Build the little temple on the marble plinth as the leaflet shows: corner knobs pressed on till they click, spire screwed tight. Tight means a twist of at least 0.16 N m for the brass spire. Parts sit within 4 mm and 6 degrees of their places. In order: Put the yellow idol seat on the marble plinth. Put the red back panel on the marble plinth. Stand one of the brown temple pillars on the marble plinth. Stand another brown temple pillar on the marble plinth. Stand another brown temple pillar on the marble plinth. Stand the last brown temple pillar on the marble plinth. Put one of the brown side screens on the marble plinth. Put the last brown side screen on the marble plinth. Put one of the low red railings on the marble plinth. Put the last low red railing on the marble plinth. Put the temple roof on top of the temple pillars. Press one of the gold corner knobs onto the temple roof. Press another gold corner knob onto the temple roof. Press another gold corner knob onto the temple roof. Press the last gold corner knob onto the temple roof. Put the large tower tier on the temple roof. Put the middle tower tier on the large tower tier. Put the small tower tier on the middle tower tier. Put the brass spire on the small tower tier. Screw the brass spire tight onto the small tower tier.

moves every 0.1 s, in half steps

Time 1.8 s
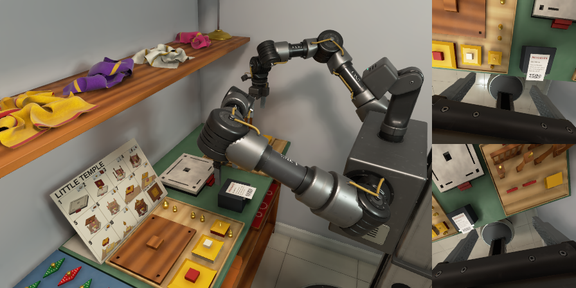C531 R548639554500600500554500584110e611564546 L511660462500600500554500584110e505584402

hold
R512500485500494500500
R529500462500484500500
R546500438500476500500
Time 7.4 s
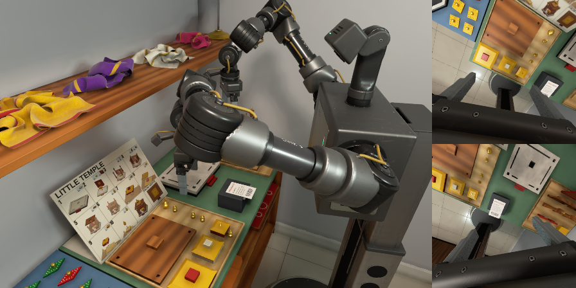C531 R514618505500600500478500598110e557535549 L481635423500600500519500598110e497560365

R537564556
R543572567
R545578568e523546566
R546578566
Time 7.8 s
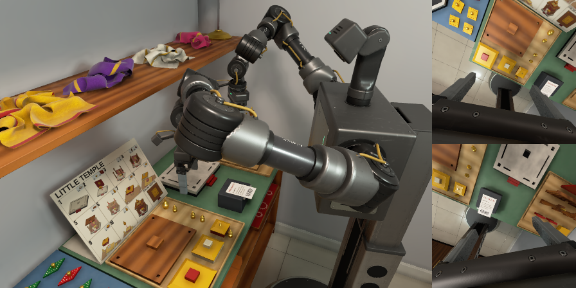C531 R522631517500600500478500598110e560544563 L481635423500600500520500598110e497560365

R547576564
R547576564500500500472
R548576567501498498500
R547576569501496498500
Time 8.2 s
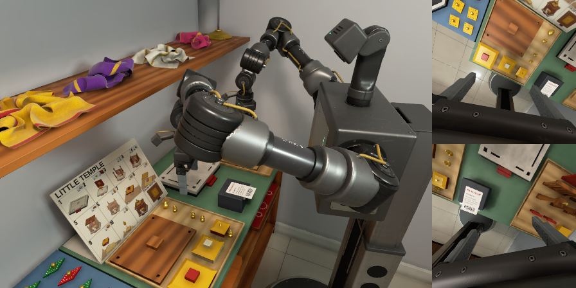C531 R531647530501600500478500597109e567556576 L481635423500600500519500598110e497560365

R546576570501492498500e540562549
R546576570501490496500e543560546
R546572570504486495500
R544570572505484493500
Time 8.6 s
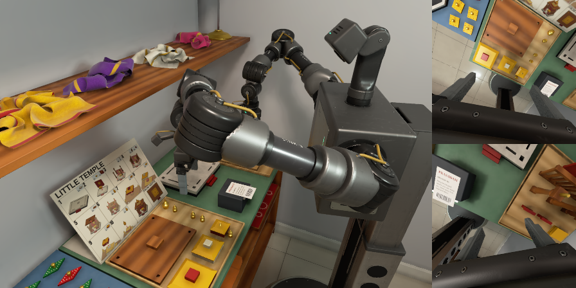C531 R542664547504600501469500595082e575569586 L481635423500600500519500598110e497560365

R542568577503480491500
R544568582503476491500
R545562585506472489500
R545558587508470490500
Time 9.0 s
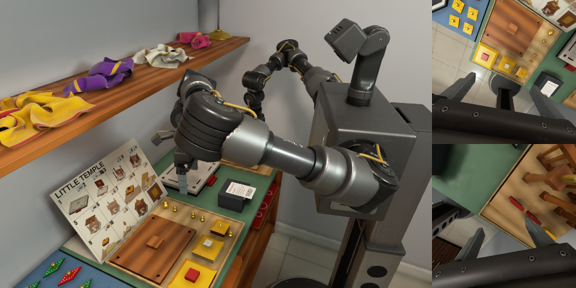C531 R550677562510599504455501589082e585581593 L481635423500600500520500598110e497560365

R544554589509468488500
R543550593509466488500
R542548594510464489500e541546511
R541546596512464490500e543546512
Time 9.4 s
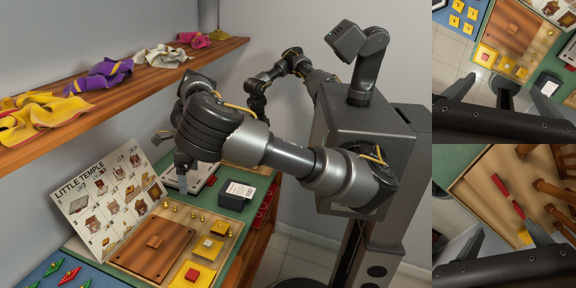C531 R560689583516598514433501574082e594590596 L481636423500600500519500598110e497560365

R541544596512464490500e541546509
R540544598514464492500e545538506
R539546596514466492500e548542503 Le501504503
R537542595514466492500e548534503
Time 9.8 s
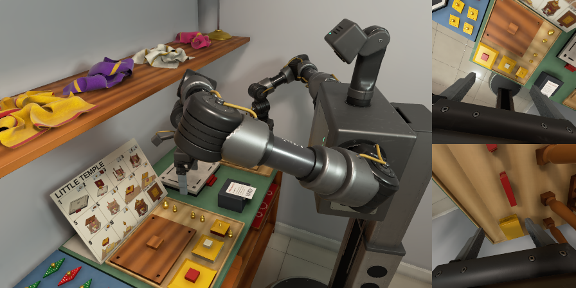C531 R569699603518595526416501555082e603599597 L481635423500600500519500598110e497560365

R533536585513470494500e541524498
R524526567510478497500e532516499
R511514538506488500500
R501504513
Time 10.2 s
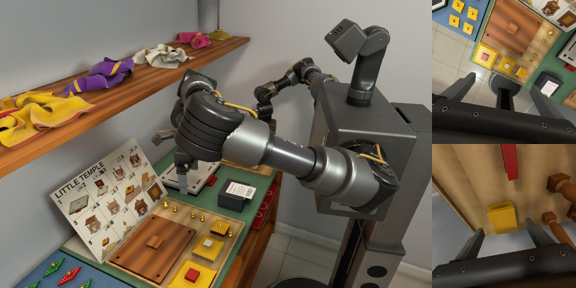C531 R573704614516593533410500543082e610603597 L481635423500600500520500598110e497560365

R496498500502498501500
hold
R498500499
hold
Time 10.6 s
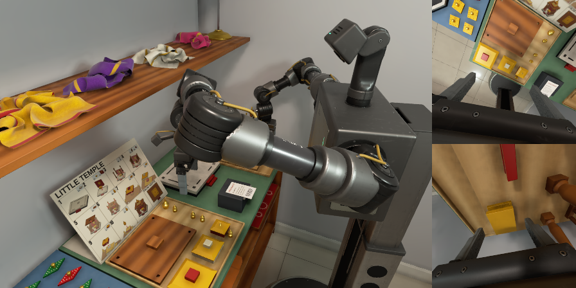C531 R573704614516593534409500542082e610603597 L481635423500600500519500598110e497560365

R502504501
R505520504
R507540509
R508550514e490516498
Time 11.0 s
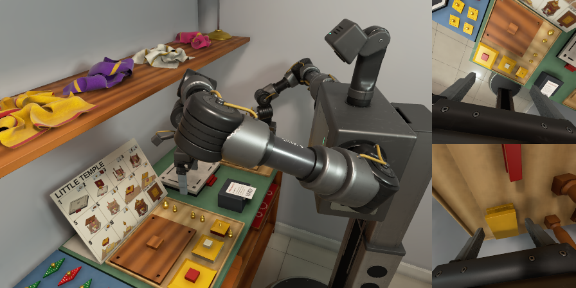C531 R574709616516593534409500542082e609604597 L481635423500600500520500598110e497560365

R509546516e496520499
R507530511
hold
hold
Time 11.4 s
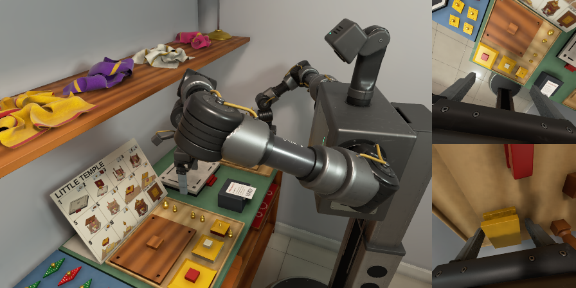C531 R575714618516593534409500543082e608607597 L481635423500600500520500598110e497560365

R500500500500502500460
R500500500500502500460
R500500500500500500460
R498500499499500502460
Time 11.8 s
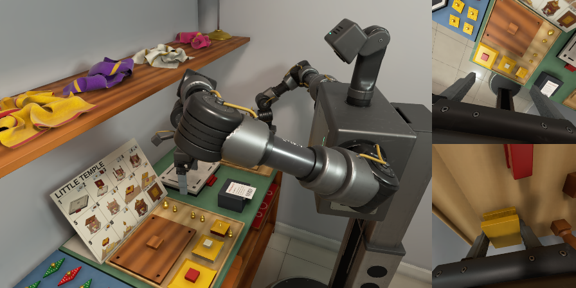C531 R575714617516593534410500543054e607607597 L481635423500600500520500598110e497560365

R500500500499500502460
R500500500500500500490
R500502500500500500490
R500500500500500500490
hold
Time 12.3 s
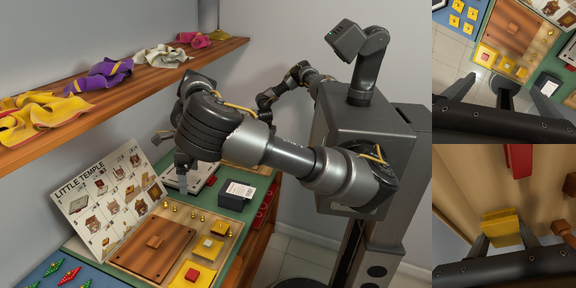C531 R575714617516593534410500543053e608607597 L481635423500600500519500598110e497560365

hold
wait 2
R498472499500498500500
R497444497500494500500
R492434488500482500500
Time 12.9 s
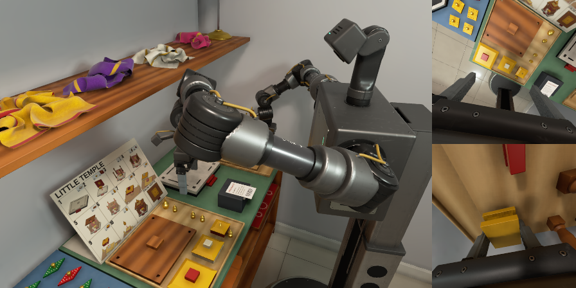C531 R574709617515593534409500541053e611605597 L481635423500600500520500598110e497560365

R486440475500470500500
R477452464500462500500
R472462455500460500500
R466470447500460500500
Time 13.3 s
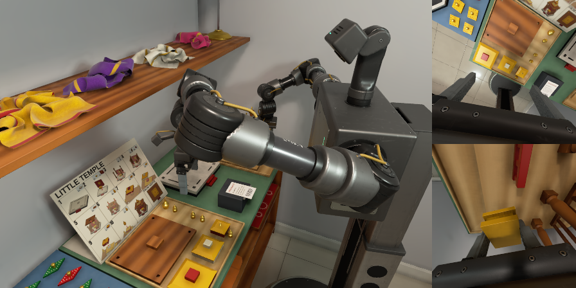C531 R570698611506593537402499518053e617603597 L481635423500600500519500598110e497560365

R465476444501460498500
R463480439500460500500
R463482437500460500500
R462484435500460500500
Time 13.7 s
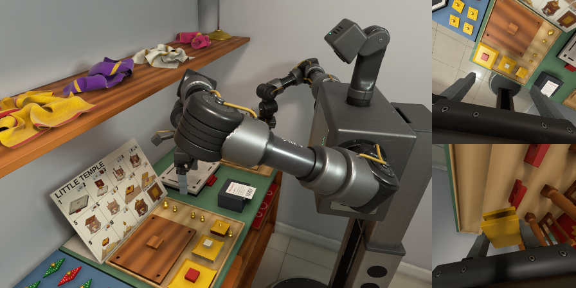C531 R563694598496593537401500489053e614603597 L481635423500600500519500598110e497560365

R460488434500460500500
R459490433498460499500
R459490433498462499500e454496502
R460490436500460500500e453492500
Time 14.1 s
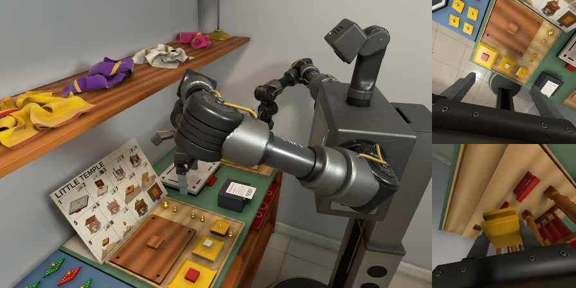C531 R556692587487593535406500465053e606603597 L481635423500600500519500598110e497560365

R460490440500460500500
R461494443500460500500
R460496447500460500500
R461496449500460500500
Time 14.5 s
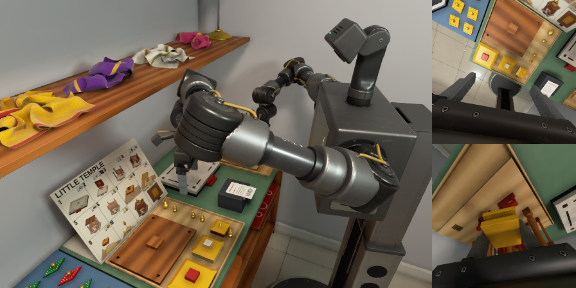C531 R547690573477593529422500437053e597602597 L481635423500600500520500598110e497560365

R460496451500460500500
R463498456500460500500
R464500459498460499500
R463500463497460501500
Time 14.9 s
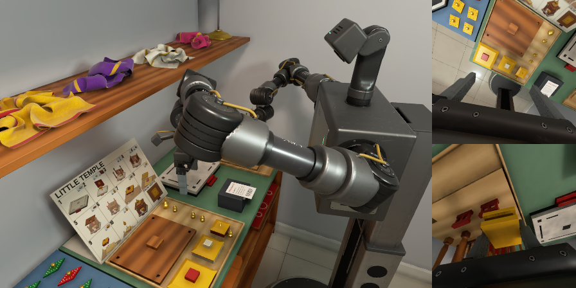C531 R540690565470593523441501420053e592603596 L481635423500600500520500598110e497560365

R461500466499462502500
R464504470500462500500
R464506472500460500500
R462506475499460502500
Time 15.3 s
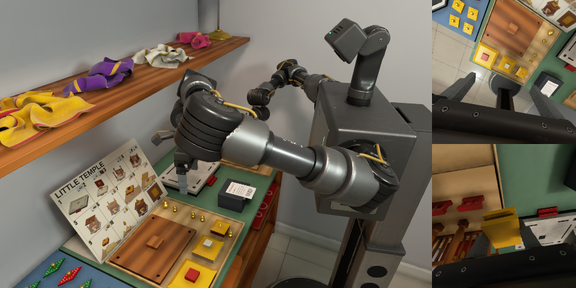C531 R532691558466593513465500406053e589604595 L481635423500600500520500598110e497560365

R462506477499460502500
R459506478500460500500e484502496
R457508478500460500500e478498496
R452508480500460500500
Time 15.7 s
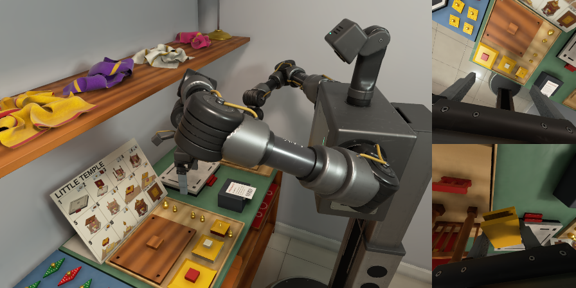C531 R522693553463593502497500400053e586605595 L481635423500600500519500598110e497560365

R449510481500460500500
R445510482499460502500
R442512483499460502500
R435514485500460500500
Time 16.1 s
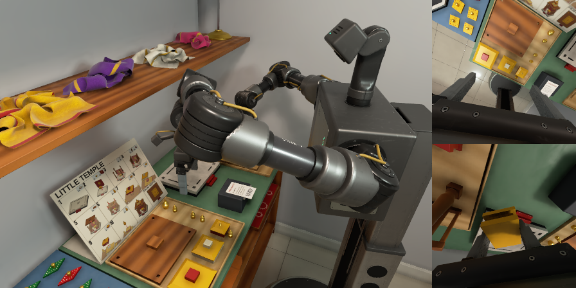C531 R511695549464593491526500403053e579606593 L481635423500600500519500598110e497560365

R426514486500460500500
R419514487500460500500
R419516489500460500500
R420518492500462500500e428504463
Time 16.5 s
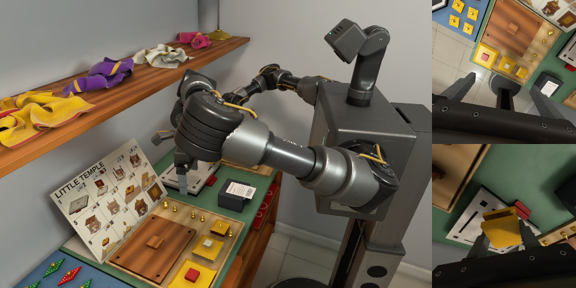C531 R495699546469593480552500415053e566608587 L481635423500600500519500598110e497560365

R422516492499462502500e424502459
R424514493501460503500
R426516492502460501500
R426514492500462500500
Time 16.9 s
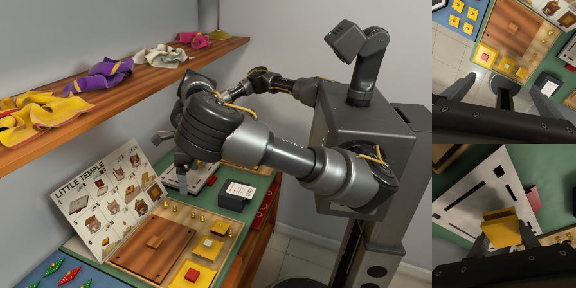C531 R479702545475593472574500433053e550609577 L481635423500600500519500598110e497560365

R430516493500462500500
R434516495502464501500
R444512496502468501500
R465506498502480501500
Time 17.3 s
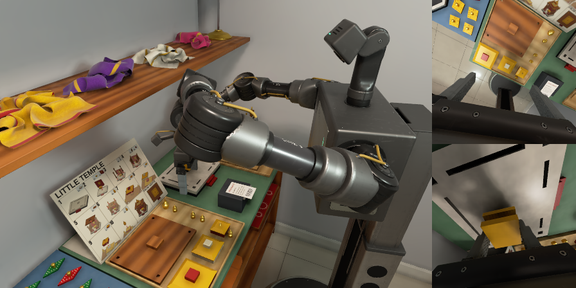C531 R466706543484593466589499455053e534612562 L481635423500600500519500598110e497560365

hold
hold
hold
hold
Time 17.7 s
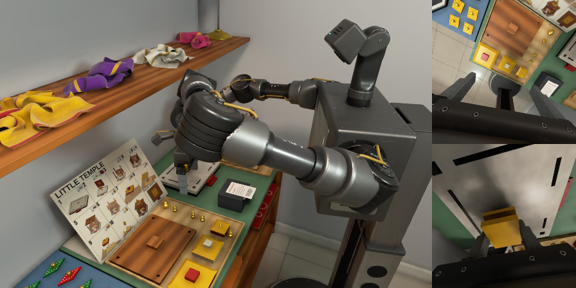C531 R464706543484593467591500458053e532612559 L481635423500600500520500598110e497560365

R501502503499502502500
R501506503
R503512503
R502516501
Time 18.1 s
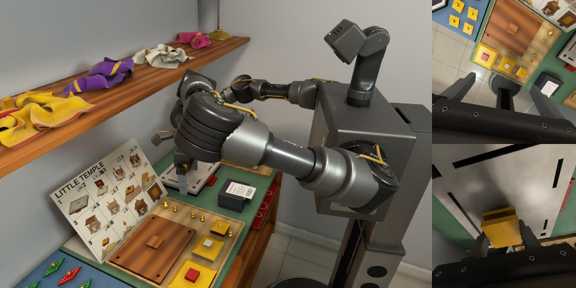C531 R464707544483593466590500457053e533613560 L481635423500600500519500598110e497560365

R500524500
R498528499
R502522501
R500506500500500500500
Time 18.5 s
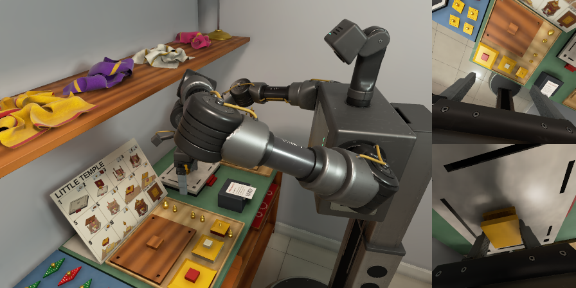C531 R464712544484593466590500457053e532617558 L481635423500600500519500598110e497560365

hold
hold
hold
R502500501500500500523
hold
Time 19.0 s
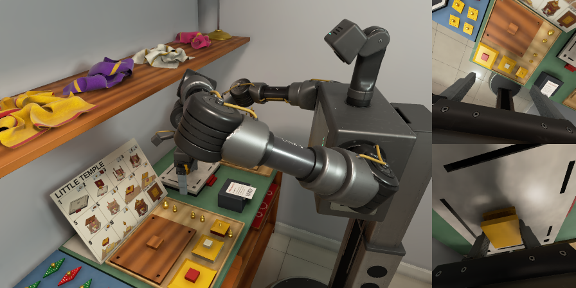C531 R464712544483593466590500457053e532617558 L481635423500600500519500598110e497560365

hold
R500500500
hold
hold
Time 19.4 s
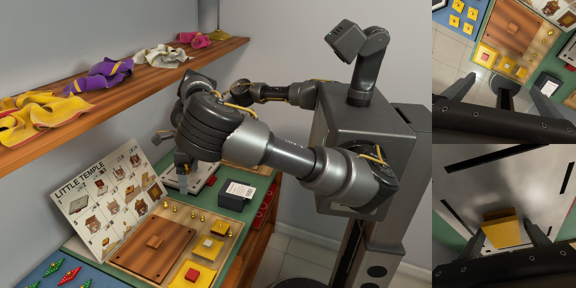C531 R464712544484593466590500457076e532617558 L481635423500600500520500598110e497560365

hold
hold
R505474508
R510448519
R513434528
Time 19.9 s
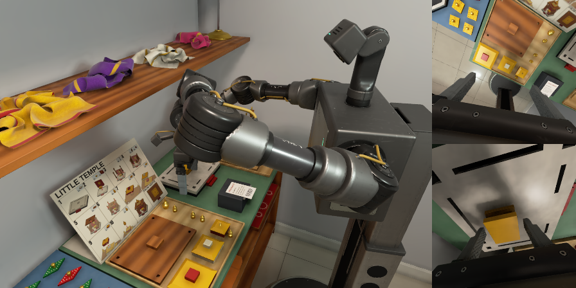C531 R465707546483593466590500457076e534613561 L481635423500600500520500598110e497560365

R520440533
R535446549496500500500
R550452567492500504469
R557456581487500506500
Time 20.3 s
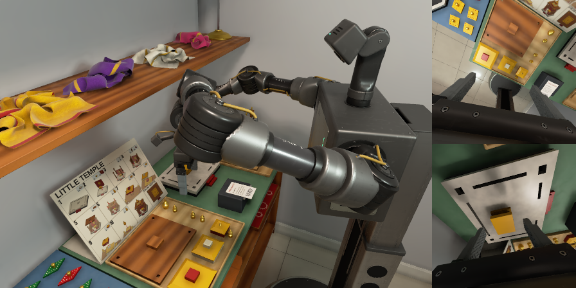C531 R472696555482592464590501457076e542605571 L481635423500600500519500598110e497560365

R562460585485500507500
R565466584483500506500
R566468582483498506500
R566472582485498507500
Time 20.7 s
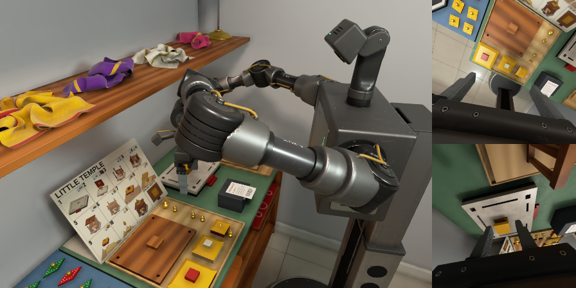C531 R485688573478586454590500457045e557602582 L481635423500600500520500598110e497560365

R564478579487500506500
R558484573487500506500
R547488558487500506500
R528494534490500503500
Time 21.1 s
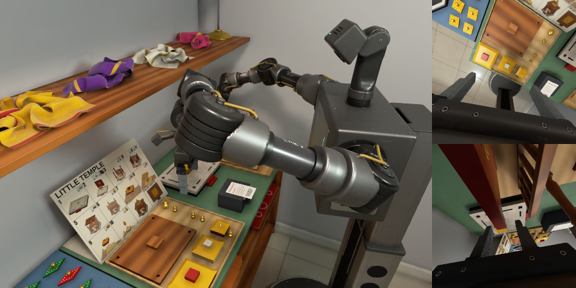C531 R497684588474580446590501457045e565601587 L481635423500600500519500598110e497560365

hold
hold
hold
hold
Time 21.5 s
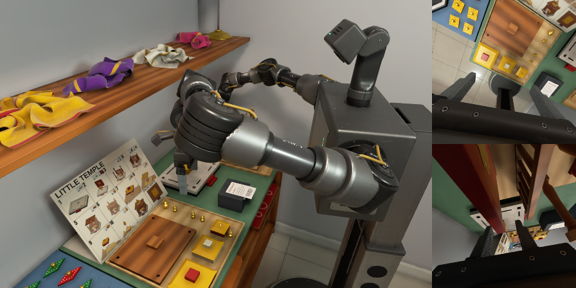C531 R498684589474579444590500457045e565602587 L481635423500600500519500598110e497560365

R512504519
R523508541
R527510553
R527508555
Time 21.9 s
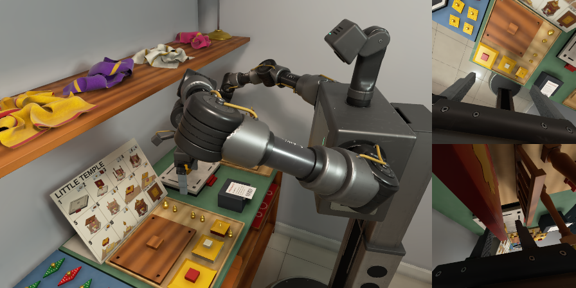C531 R501685596474579444590500457045e564603587 L481635423500600500520500598110e497560365

R526508552
R523508547
R515506529
hold
